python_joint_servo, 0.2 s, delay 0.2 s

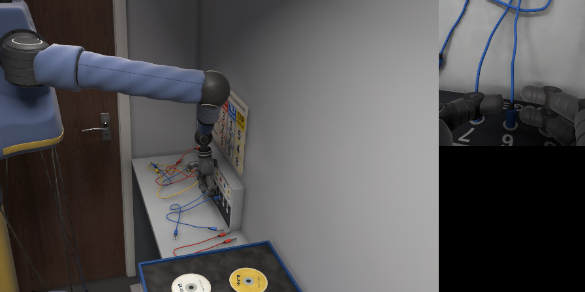R joints 85 29 -122 95 -63 -13 76, 737 -211 71, 5 -15 -99, 18 97 -14, 20, tips 0 -22 158, 15 20 160, -15 21 160. Torso joints 945. Base. Camera -64 -1661 1144, 45 77 -45, 88 -48 6
arm.servo_j([1.487, 0.504, -2.127, 1.649, -1.102, -0.235, 1.327])
arm.gripper.move(0.020)
arm.move_thumb(0.000, -0.022, 0.158)
arm.move_index(0.015, 0.020, 0.160)
arm.move_middle(-0.015, 0.021, 0.160)
torso.move(0.945)
base.move(0.000, 0.000, 0.000)

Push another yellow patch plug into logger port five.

arm.servo_j([1.507, 0.513, -2.114, 1.691, -1.129, -0.235, 1.354])
arm.gripper.move(0.021)
arm.move_index(0.015, 0.021, 0.160)
